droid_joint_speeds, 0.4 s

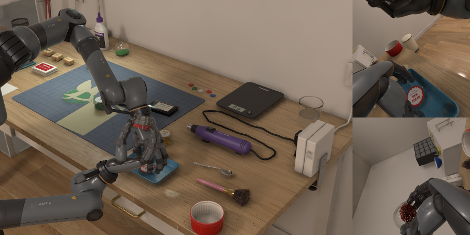R joints 53 -1 -71 54 -119 -49 -48, 499 296 1010, -7 53 85, 87 44 -20, 42, tips 15 16 124, 26 75 125, 6 73 125, -14 43 56. L joints -50 77 20 131 68 -35 9, 394 399 795, -2 -7 -100, -96 27 0, 69, tips 17 -7 124, 27 -86 125, 6 -98 125, -16 -86 121. Torso joints 578. Camera 1287 -421 1710, -58 62 -53, 75 66 -3

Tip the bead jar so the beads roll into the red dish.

[0.01, -0.01, 0.00, -0.01, 0.00, 0.00, 0.01, 0.72, 0.000, 0.000, 0.000, 0.000, 0.000, 0.000, 0.000, 0.000, 0.000, 0.000, 0.000, 0.000, 0.02, -0.24, 0.51, 0.17, 0.31, -0.52, -0.14, 0.35, 0.000, 0.000, 0.000, 0.000, 0.000, 0.000, 0.000, 0.024, 0.000, 0.000, 0.000, 0.000, -0.002]
